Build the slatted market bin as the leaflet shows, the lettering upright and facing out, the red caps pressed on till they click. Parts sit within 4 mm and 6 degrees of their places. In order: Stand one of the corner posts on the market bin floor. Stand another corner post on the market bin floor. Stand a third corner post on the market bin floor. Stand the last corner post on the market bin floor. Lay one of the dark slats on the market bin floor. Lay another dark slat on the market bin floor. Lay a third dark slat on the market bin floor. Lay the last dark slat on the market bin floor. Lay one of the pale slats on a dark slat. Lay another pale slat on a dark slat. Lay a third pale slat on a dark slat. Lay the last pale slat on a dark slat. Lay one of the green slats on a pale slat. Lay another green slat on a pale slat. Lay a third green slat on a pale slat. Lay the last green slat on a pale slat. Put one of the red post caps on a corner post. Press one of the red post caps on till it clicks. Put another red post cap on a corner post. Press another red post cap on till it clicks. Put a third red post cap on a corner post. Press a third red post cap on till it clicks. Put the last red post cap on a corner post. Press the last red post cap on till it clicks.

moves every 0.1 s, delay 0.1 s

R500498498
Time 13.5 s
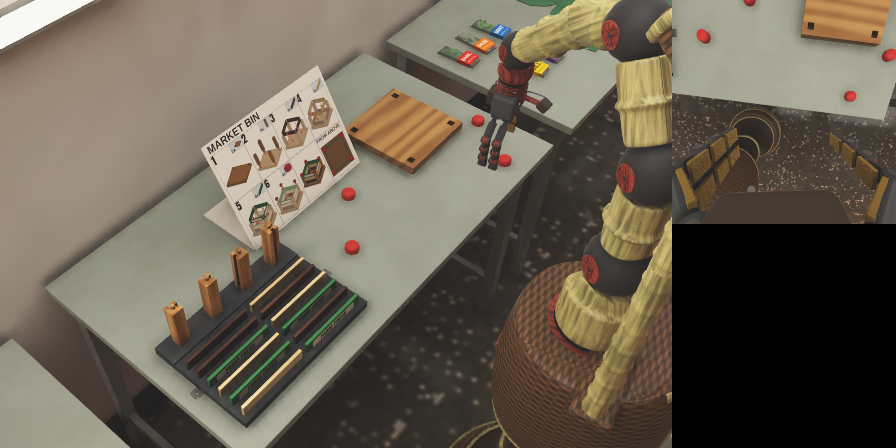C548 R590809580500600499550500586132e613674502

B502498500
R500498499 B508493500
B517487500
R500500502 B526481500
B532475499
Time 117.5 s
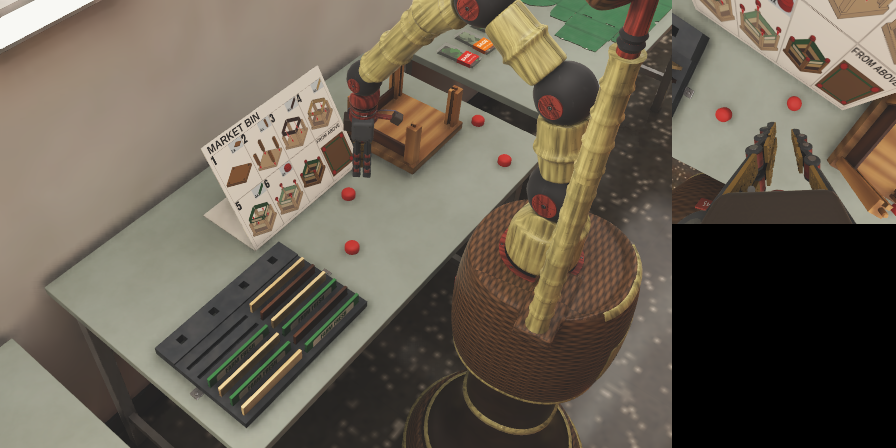C548 R506838588500600501498499600024e560688547

R474500450499480500500
R474500450499480501500
R474500450499481501500
R474500450499481501500
R474499450499480500500
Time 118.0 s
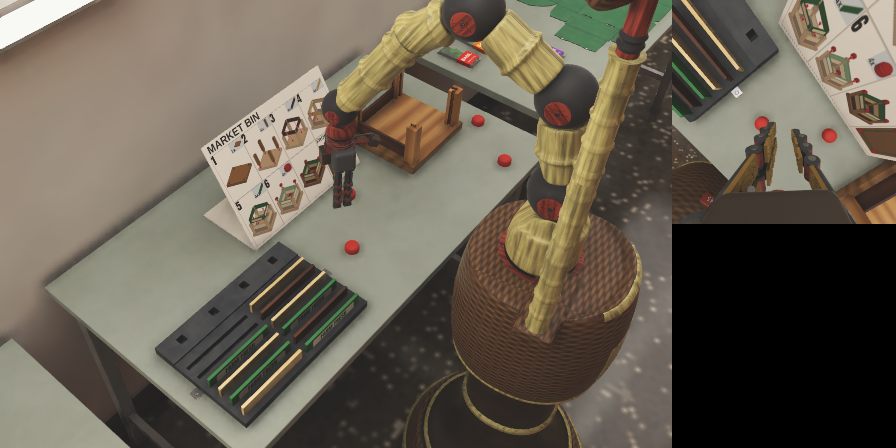C548 R494838565501600501467499594024e554688535

R474500451499480500500
R474502451499481501500
R474504451499481501500
R476506454499482501500
R478510459499484500500
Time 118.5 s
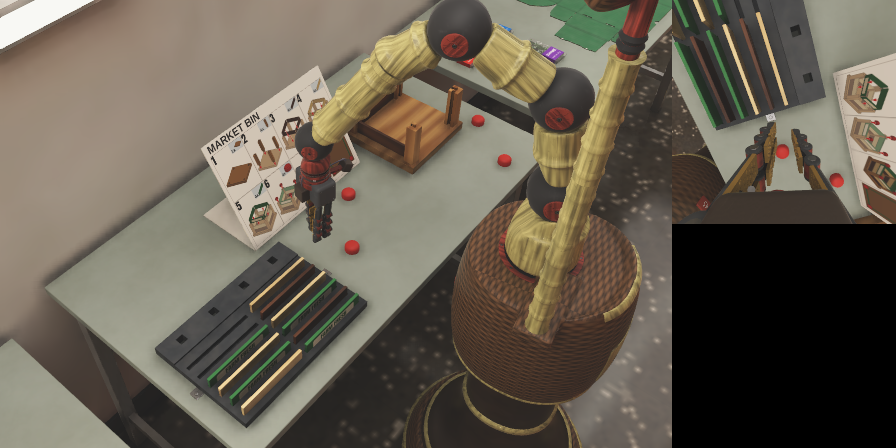C548 R480840540500600501437499578024e546691524

R483516467499487500500
R486519474499489501500
R492520484499493501500
R496518492
R500513499
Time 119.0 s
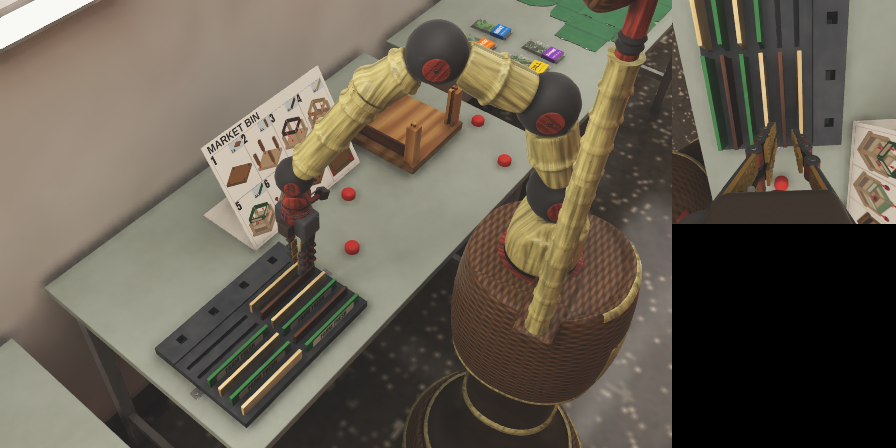C548 R473849526501600501423500564024e537698519

R501508500
R501503501
hold
hold
R501498500
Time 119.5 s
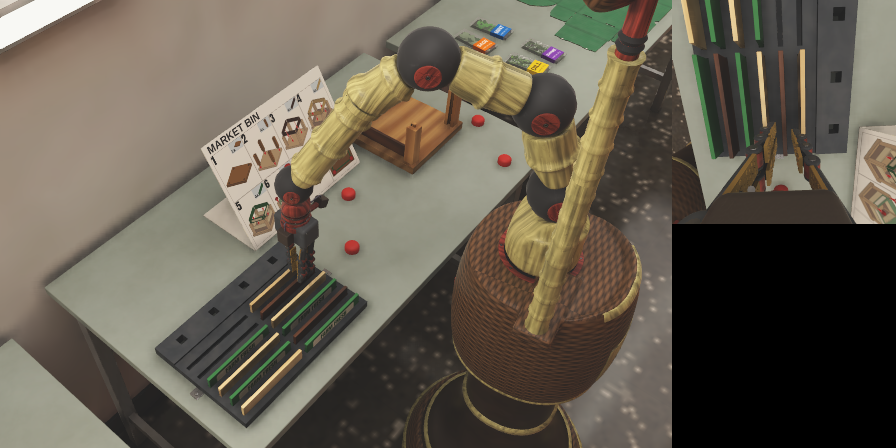C548 R472853525500600500423500564024e536699519

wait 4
R502498502
hold
R502498502
hold
hold
R501505500
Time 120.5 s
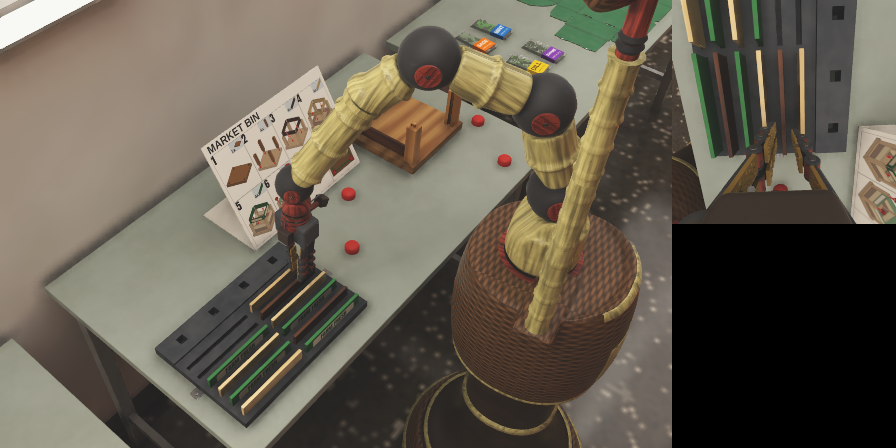C548 R473853526500600500423500564024e536699519

R501512499
R501517499
R501516500
R501513501
R502510501
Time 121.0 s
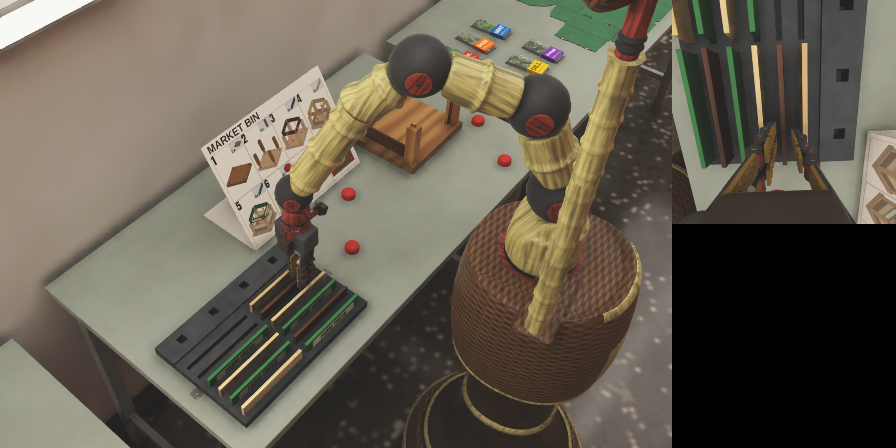C548 R472861526500600500423500564024e531704520

R501504500
R502501500
hold
R502498500499500500476
R501498500
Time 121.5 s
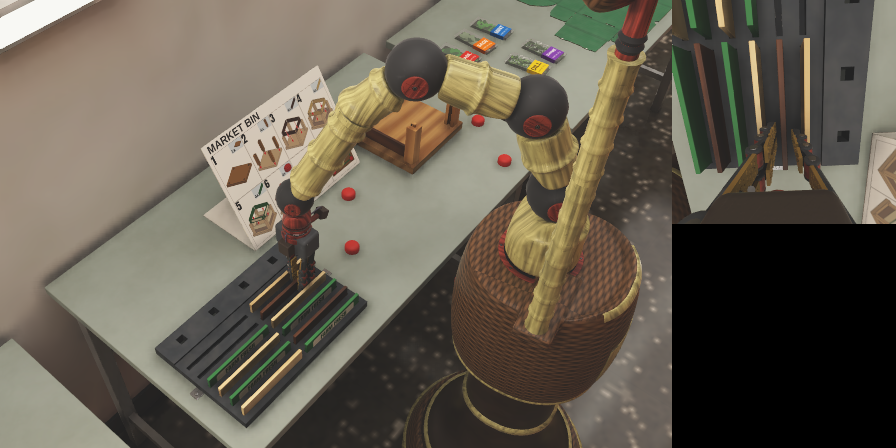C548 R473862526500600500423501564024e531705520

R501498501500500500500
hold
R501498500
hold
hold
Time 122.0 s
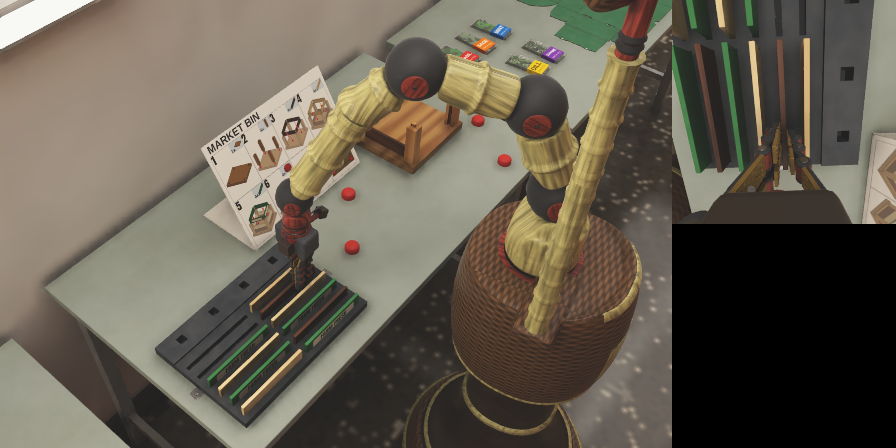C548 R473862526501600500423500564008e531705520

hold
hold
hold
R502497500
R502488500
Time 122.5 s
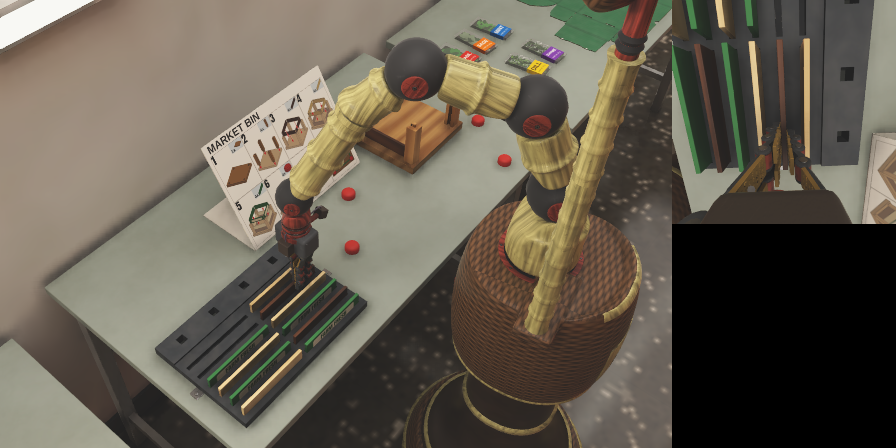C548 R473862526501600500423500564007e531705520

R501477500
R501469500
R503467502
R508465510
R514463519
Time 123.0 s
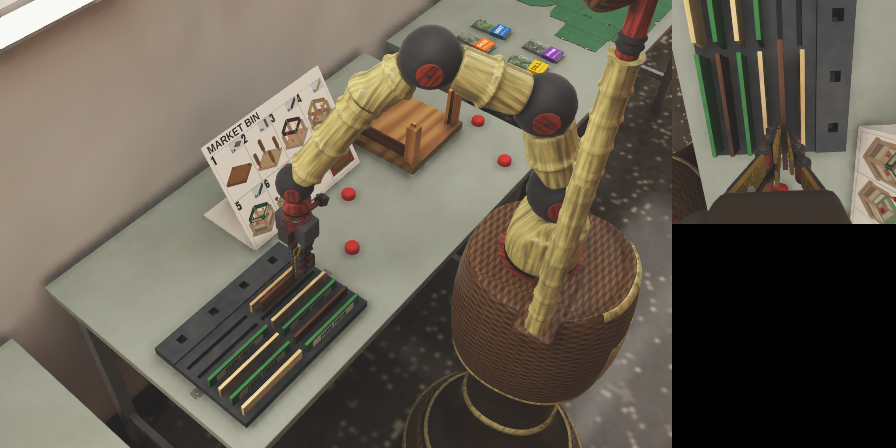C548 R473848527500600500423500564007e539696520

R523467531
R529472539
R533478544
R533482545501500499500
R534485546
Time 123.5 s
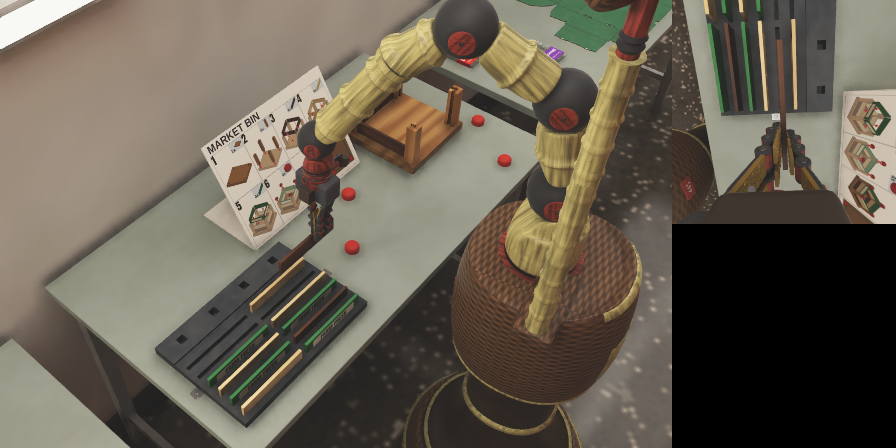C548 R489835548500600499423500564007e553686527

R534487546
R534488547
R535488547502499499500
R534487547
R535488547
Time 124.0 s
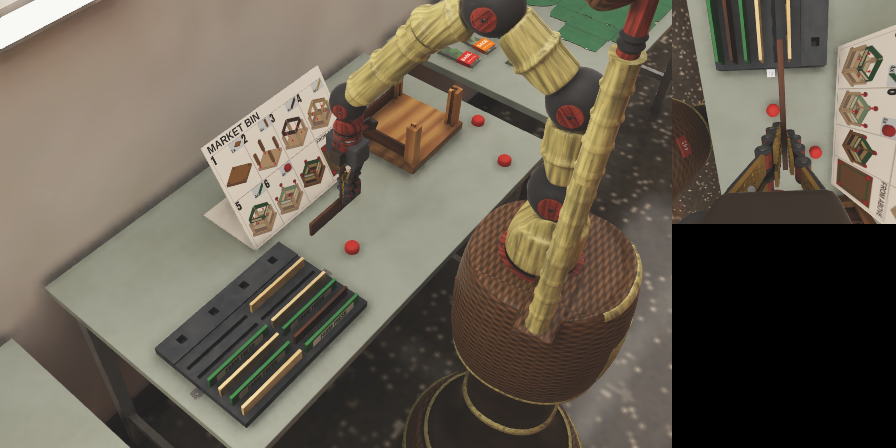C548 R504829570500600500423500564007e565682535

R534488547501500499500
R535488547
R534488547
R535488547
R534488547502500499500
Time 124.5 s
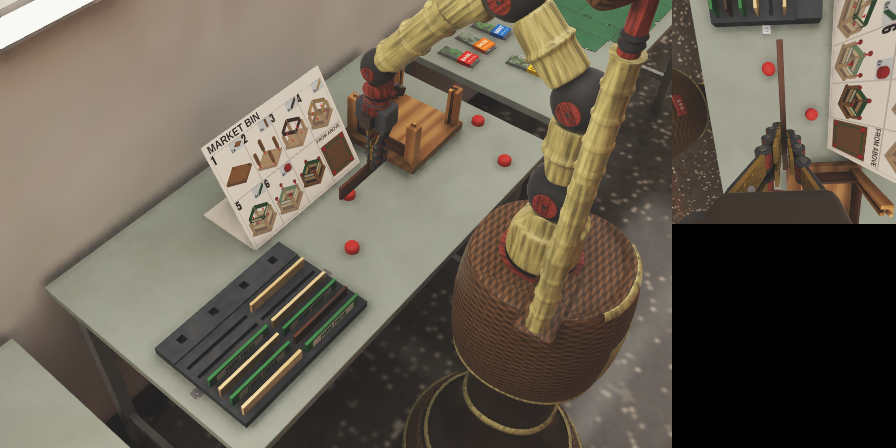C548 R523823596500600500423500564007e574679542

R534488547
R534488547
R535488547501500498500
R534488547
R534489546
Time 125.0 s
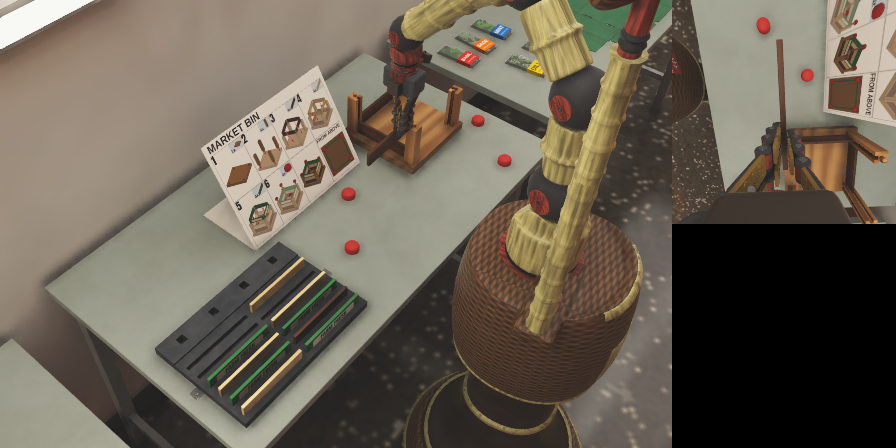C548 R538818617502600501423500564007e580679551

R534488546
R534489546
R534489546502499499500
R534491546
R533494544
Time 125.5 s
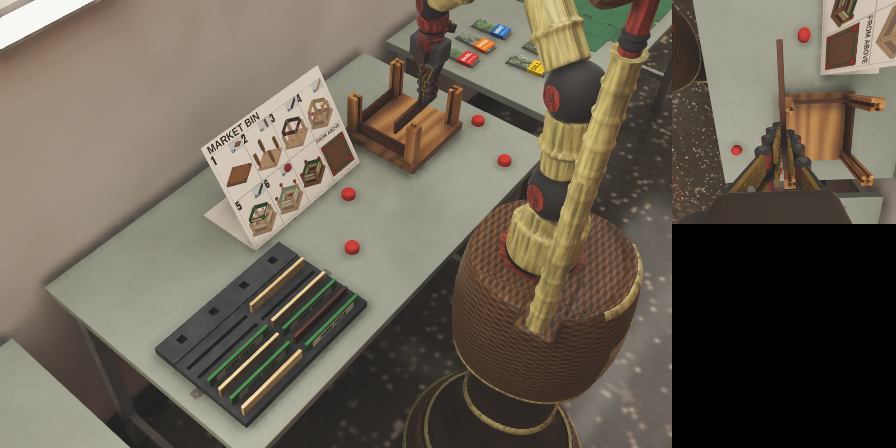C548 R556813643502600502422500563007e586682561

R531498542
R527506536
R522511529
R514515518
R506516509
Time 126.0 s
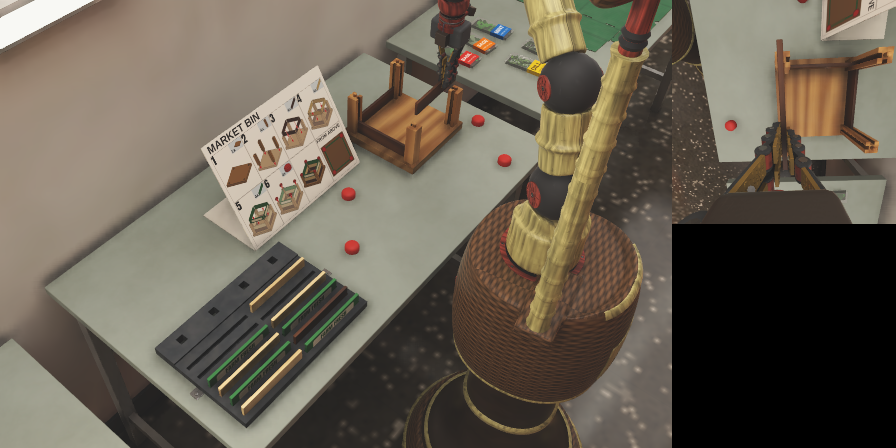C548 R567818659502600502422500563007e589688573

R502513501
R501508499
R500503499
hold
hold
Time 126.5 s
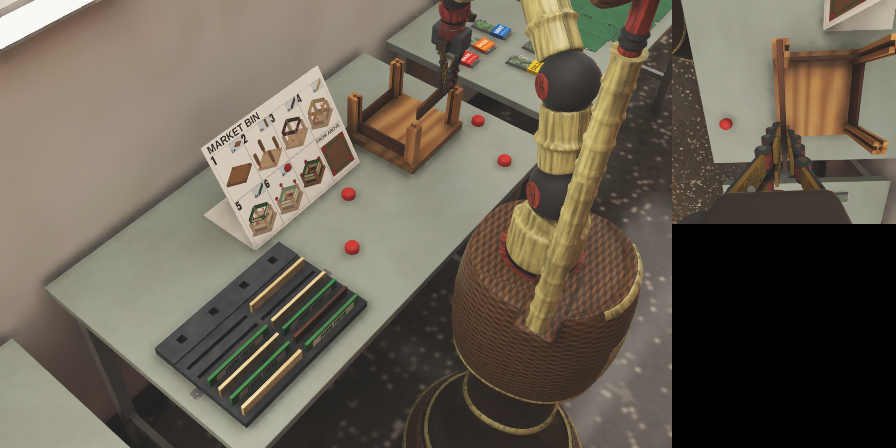C548 R567822659502600503422500563007e589690575

hold
hold
hold
R500498497
R500498496
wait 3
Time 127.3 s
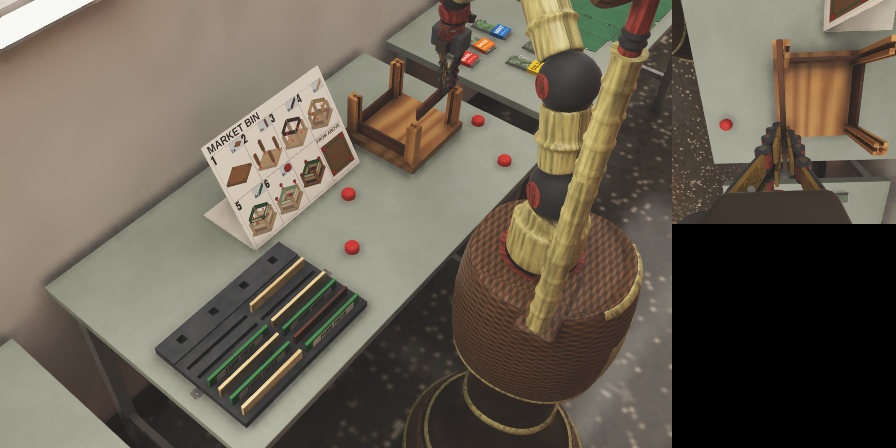C548 R567822659502600503422500563007e588690575

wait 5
R501500500
R501501502
R501503501
R501504500
R501505498
R501504498
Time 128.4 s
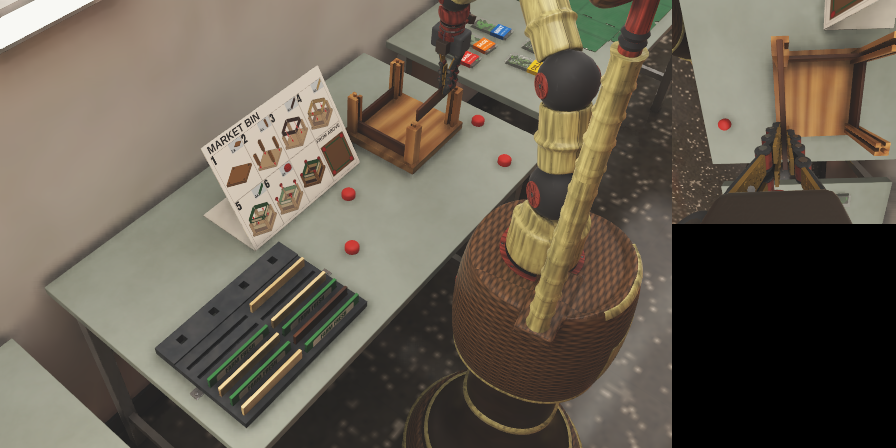C548 R567824660502600503422500563007e588691577

R500504499
R500504499
R500503498
R499502497
R499502497
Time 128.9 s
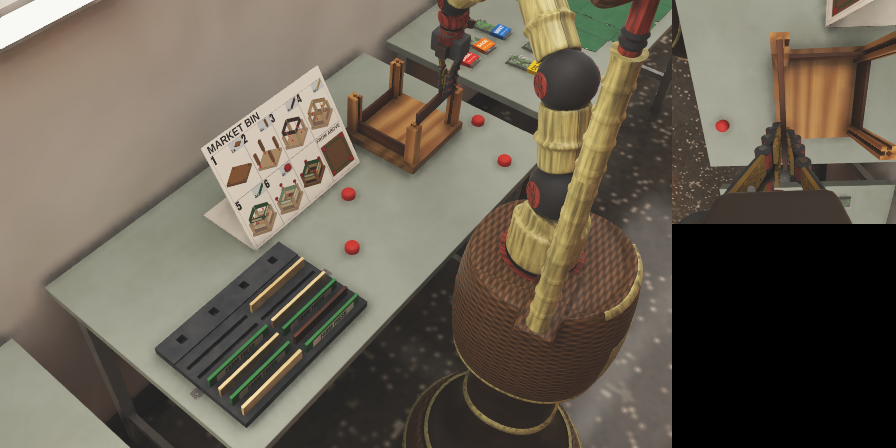C548 R567827659502600503422500563007e588692578

R500503498
R501504499
R501503500
R501501499
hold
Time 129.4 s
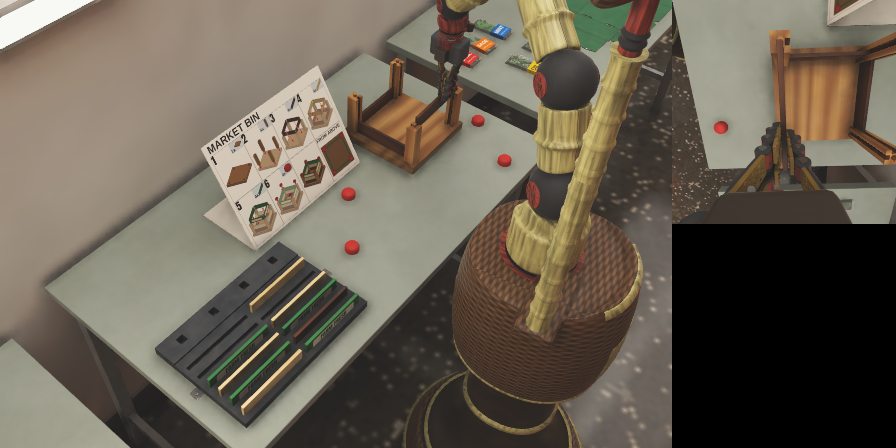C548 R567830659502600503422500563007e588694579

hold
R500498499
R500500499
R501508500498500502500
R501518500497500503500
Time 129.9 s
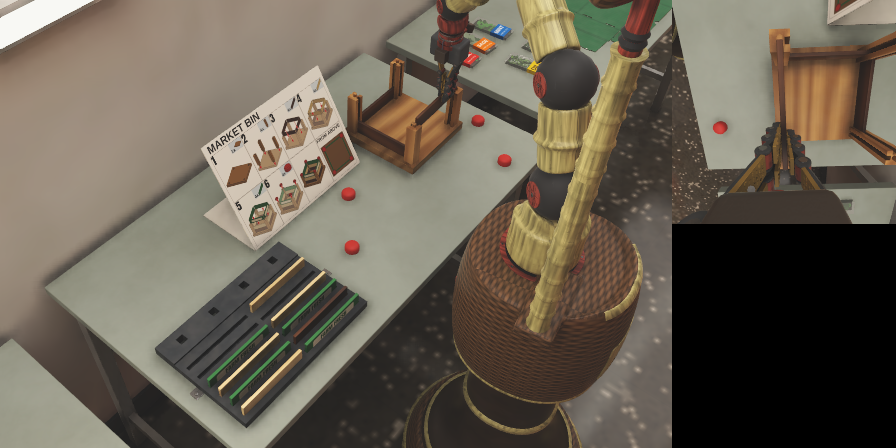C548 R567831659502600502422500563007e588694580

R501528499
R501534499
R500537498500500500500
R500537498
R500532498
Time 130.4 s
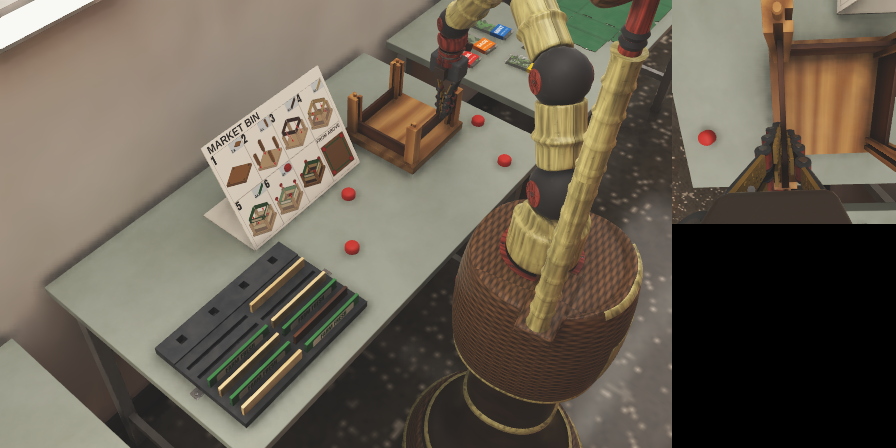C548 R567851660500600499422501563007e586705588

R501527498
R500517499
R500510498501500500513
hold
hold
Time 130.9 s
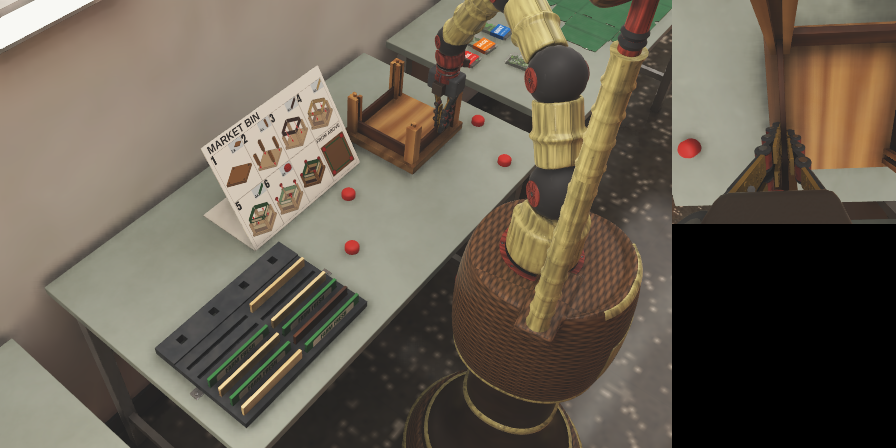C548 R567858659500600500422500563009e585710592

hold
hold
hold
R501498499
hold
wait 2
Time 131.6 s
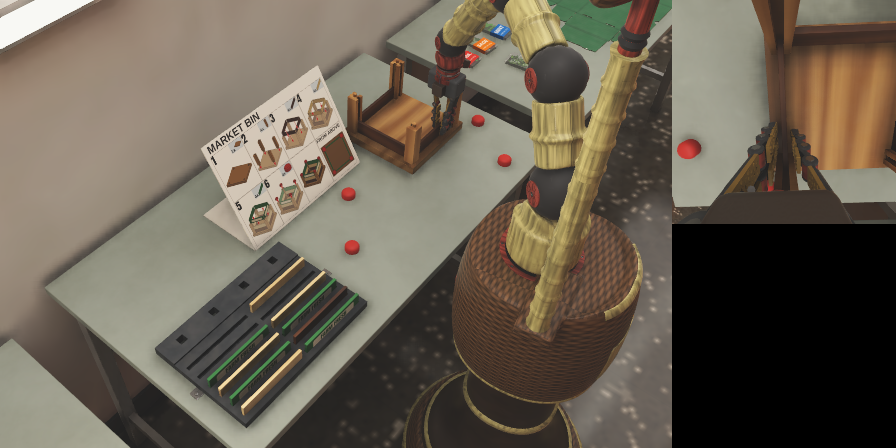C548 R568858659500600500422500563020e585710592

R500486499
R500474499
R500461499
R500456498
R500450498
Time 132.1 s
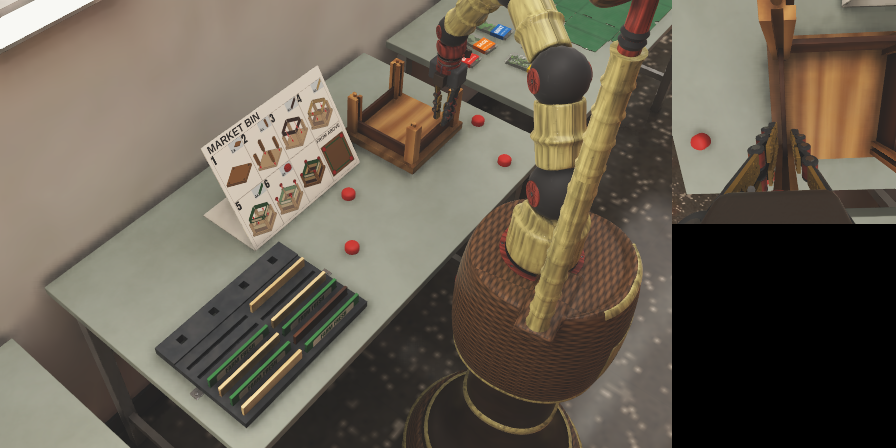C548 R567845659500600500422500563020e587702586

R499449496
R494455487
R488465475499500500504
R481478461
R477487452
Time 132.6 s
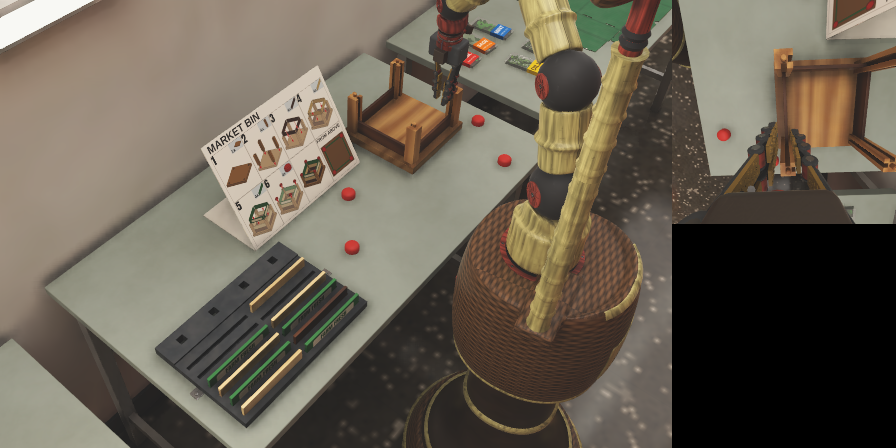C548 R562825648500600500422500563021e587689573

R474495446
R473499446
R474502446
R474505447
R474505447
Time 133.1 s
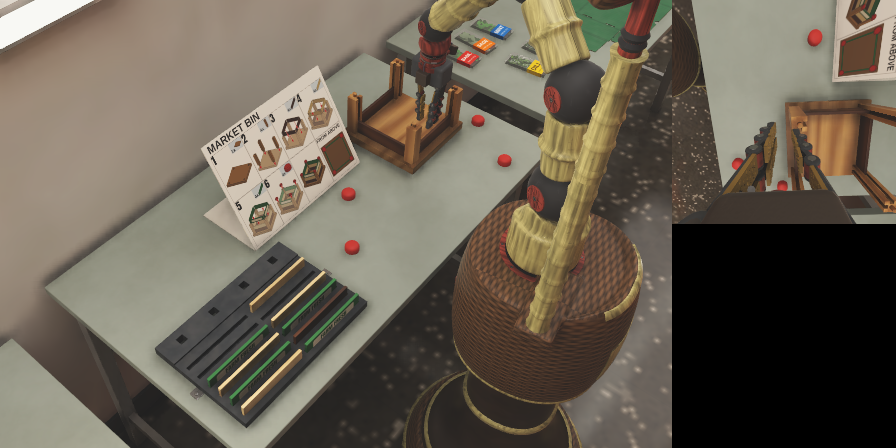C548 R548826621501600500422500563024e583682557

R474505447
R473504447
R473504446
R473505446499501501500
R474505447
